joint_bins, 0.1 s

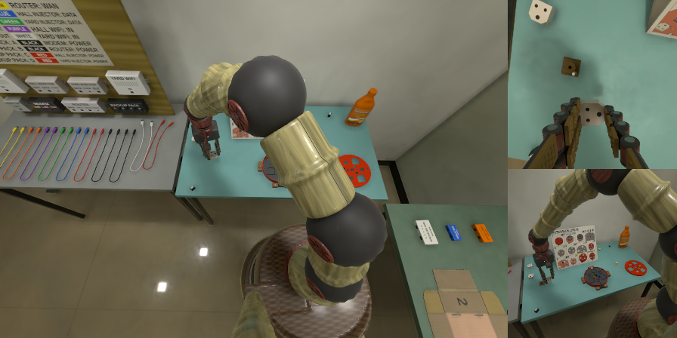R joints -34 19 31 87 0 43 24, 523 328 91, 1 0 -100, 16 -99 0, 30. Torso joints 77. Base. Camera 40 191 859, 45 -4 -89, -8 -100 0

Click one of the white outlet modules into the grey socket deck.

135 120 131 138 128 124 102 34 128 128 128 128
